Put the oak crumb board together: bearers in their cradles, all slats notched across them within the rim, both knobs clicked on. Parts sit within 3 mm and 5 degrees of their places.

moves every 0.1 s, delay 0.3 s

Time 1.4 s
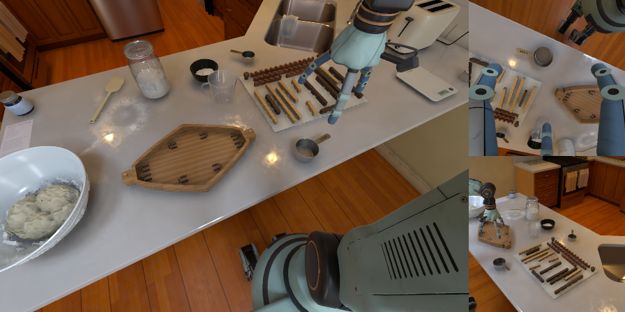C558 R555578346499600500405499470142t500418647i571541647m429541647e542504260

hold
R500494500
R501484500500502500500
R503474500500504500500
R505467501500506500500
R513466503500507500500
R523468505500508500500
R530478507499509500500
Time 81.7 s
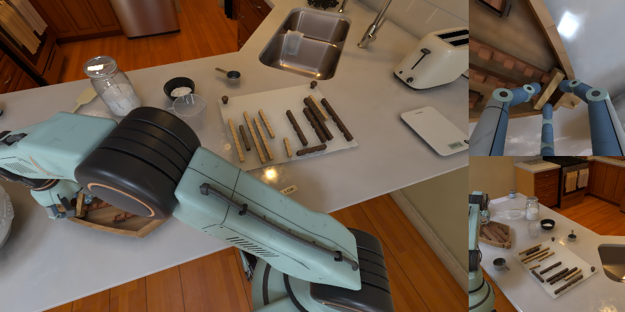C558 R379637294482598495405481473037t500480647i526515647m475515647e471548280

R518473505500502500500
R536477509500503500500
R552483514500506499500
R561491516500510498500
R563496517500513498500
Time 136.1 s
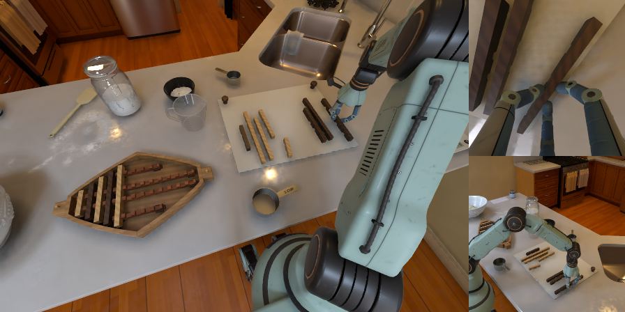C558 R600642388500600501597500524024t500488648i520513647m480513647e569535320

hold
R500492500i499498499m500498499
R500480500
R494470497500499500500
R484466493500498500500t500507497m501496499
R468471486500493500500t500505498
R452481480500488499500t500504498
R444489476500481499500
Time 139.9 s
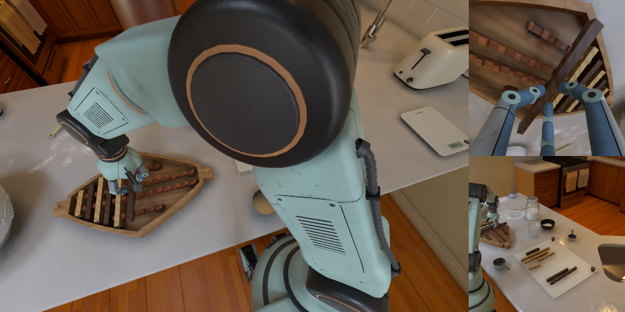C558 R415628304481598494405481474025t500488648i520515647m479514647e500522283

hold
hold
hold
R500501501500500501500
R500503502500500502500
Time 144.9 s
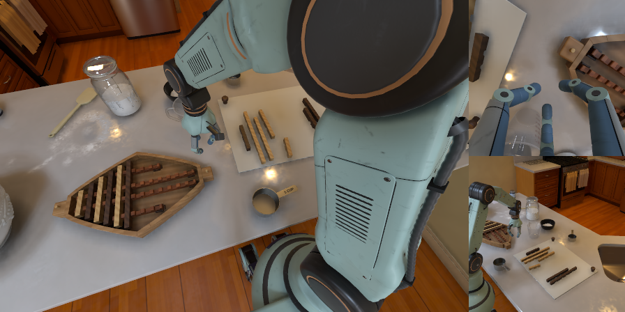C558 R472625342499600500403499476037t500481647i526515647m474515647e523514289

hold
hold
B500497500
B500492500
B500486500
B500481500
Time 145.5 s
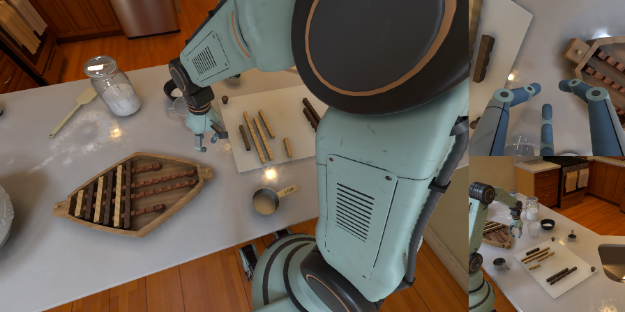C558 R473625343499600500403499476037t500481647i526515647m474515647e523514289

B500476500
B500472500
B500468500
B501466501
B501465501
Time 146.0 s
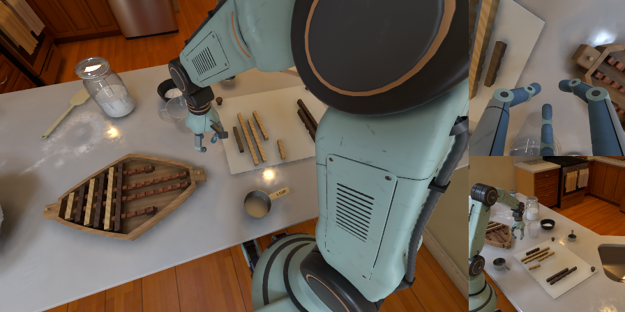C558 R473625343499600500403499476037t500481647i526515647m474515647e525514290

B500465500
B500465500
B500466500
B500468500
B500471500
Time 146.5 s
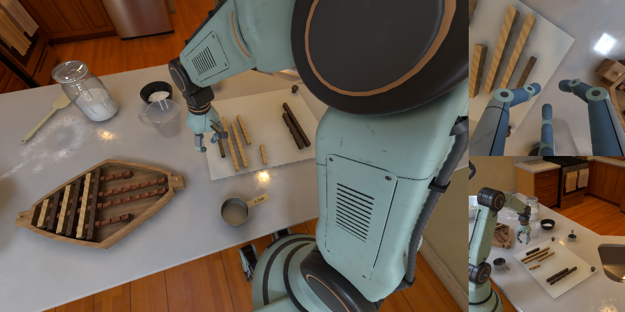C558 R473625343499600500403499476037t500481647i526515647m474515647e523514289

B500475501
B500480500
B500485500
R499500500 B500490500
hold
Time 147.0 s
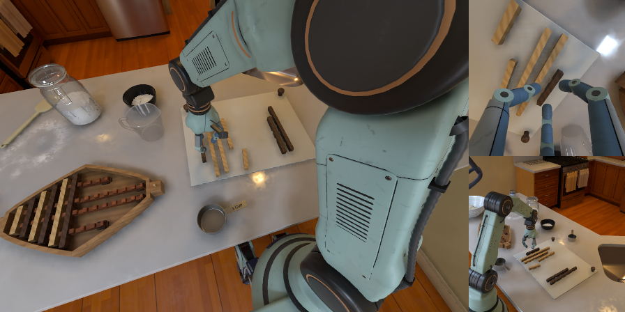C558 R473625343499600500403499476037t500481647i526515647m474515647e523514289

hold
hold
hold
hold
R497506505
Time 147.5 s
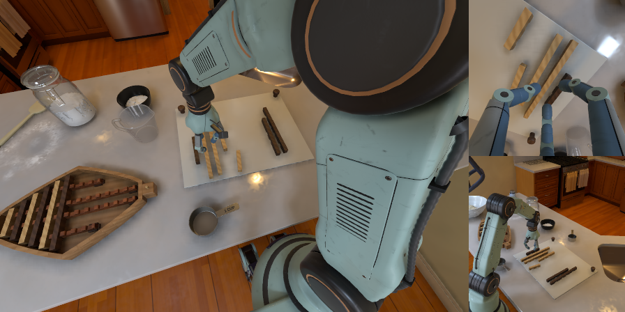C558 R473625343499600500403499476037t500481647i526515647m474515647e523514289

R492512510
R490516514
R490517515
R491515513
R493512510
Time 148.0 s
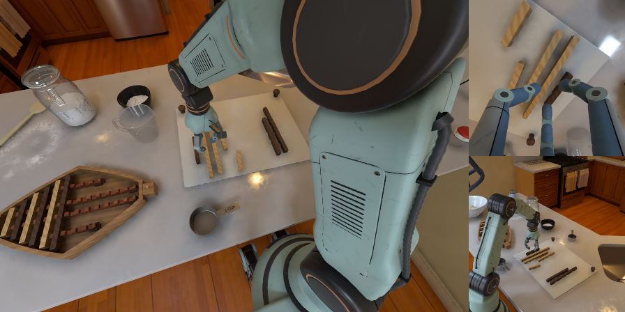C558 R471628346499600500403499476037t500481647i526515647m474515647e519517293

R496506506
hold
hold
hold
R501506498501500500500
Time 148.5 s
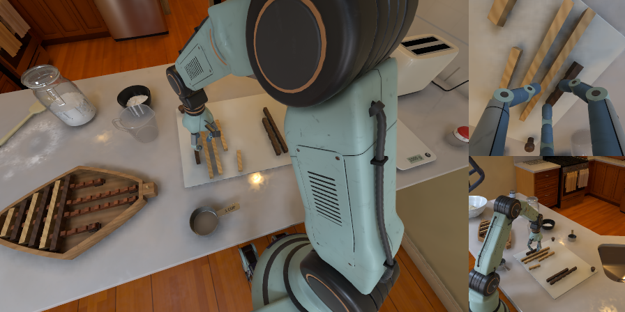C558 R467634351499600500403499476037t500481647i526515647m474515647e516521298

R501512497
R501514498
R501514500
R500512501
R500509500
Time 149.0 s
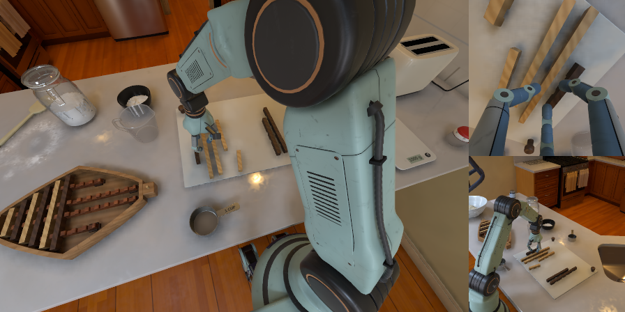C558 R467638350499600501403500476037t500481647i526515647m474515647e515522299

hold
hold
R500500500
hold
Rt500504501i496498500m504498500
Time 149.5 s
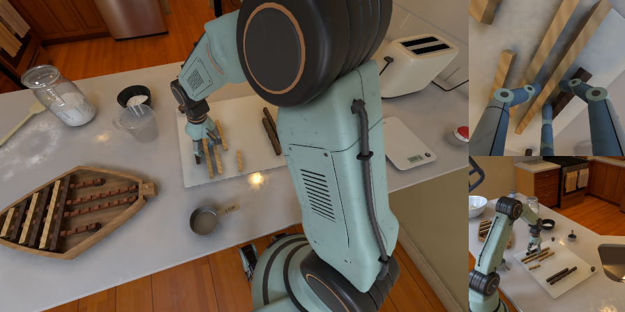C558 R467642350499600501403500476037t500481647i526515647m474515647e513523300

hold
Rt500504501i496498500m504497500
Rt500506499i496498500m504497500
Rt500506499
Rt500508498i498498500m504497500
Rt500509497i497497499m505496499
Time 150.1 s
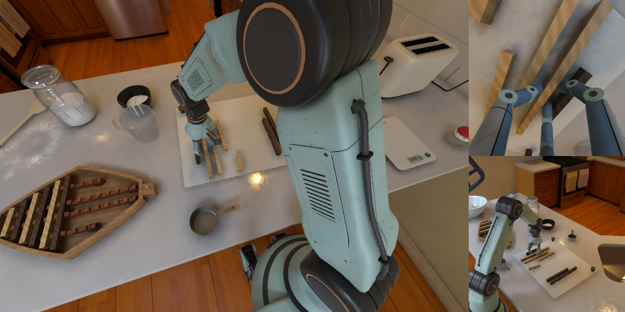C558 R467642350499600501403500476028t500485648i522513647m478513647e513523300

Rt500511496i496495499m505495498
Rt500512494i496493498m505494498
Ri496491498m504492498
Ri496491497m503492497
hold
hold
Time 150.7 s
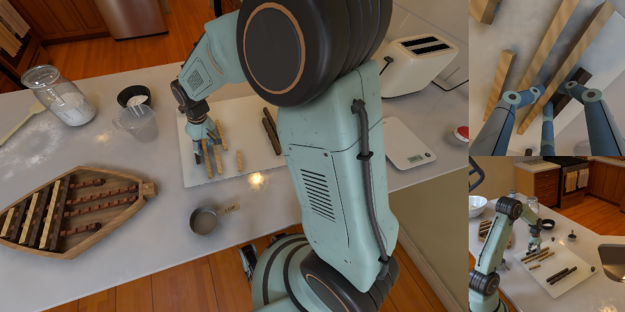C558 R467642350499600501403500476024t500489648i520514647m480514648e513523300

R500488500
R499476499
R493467492
R485465483
R473473470500500501500
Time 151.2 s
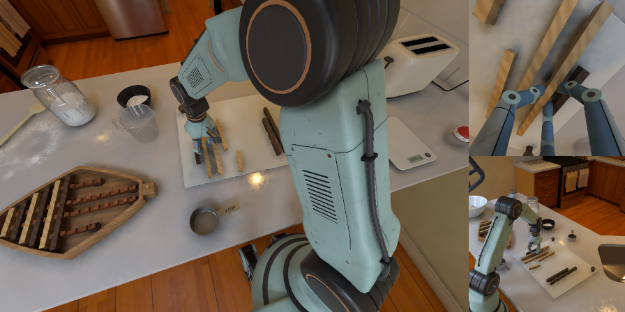C558 R467635349499600501403499476024t500488648i520513647m480513647e515522298

R463485459499500503500
R458493453499500504500
R457497452499500504500
R454499453498499504500
R451500456498499504500
